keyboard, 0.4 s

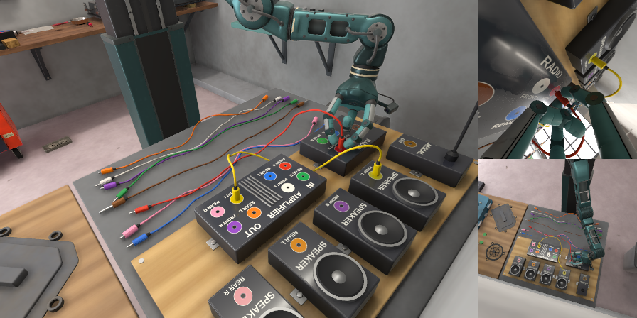R 206 368 516, -40 64 -66, -29 -77 -57, 25, tips 0 29 105, 14 8 153, -14 8 152. Base. Camera 436, -5 61 79, 100 8 0

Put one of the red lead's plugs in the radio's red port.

> a1 r24 s3 k3 l1 x1 thumb 0 0 1
